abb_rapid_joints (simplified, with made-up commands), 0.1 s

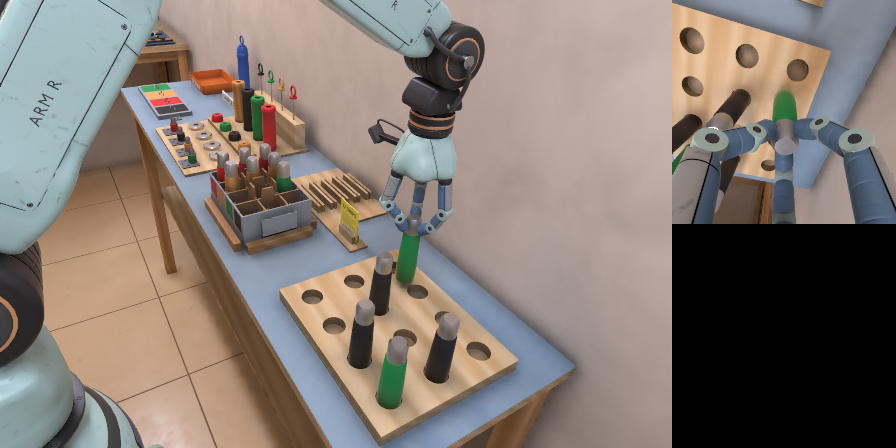R joints 24 20 92 5 58 12, 456 -201 127, 0 0 -100, 79 -61 0, 18, tips 0 -16 146, 15 9 146, -15 8 146. Torso joints 200. Base. Camera -93 -438 518, 68 47 -57, 60 -80 5
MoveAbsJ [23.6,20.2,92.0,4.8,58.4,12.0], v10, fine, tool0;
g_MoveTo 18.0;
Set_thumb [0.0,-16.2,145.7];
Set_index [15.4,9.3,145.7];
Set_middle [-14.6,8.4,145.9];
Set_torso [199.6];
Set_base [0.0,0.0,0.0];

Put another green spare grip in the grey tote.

MoveAbsJ [18.5,16.8,94.3,3.8,59.2,17.5], v300, fine, tool0;
g_MoveTo 3.3;
Set_thumb [0.0,0.7,136.6];
Set_index [-6.9,-3.6,131.4];
Set_middle [7.6,-4.2,131.6];
Set_base [0.1,0.0,0.0];
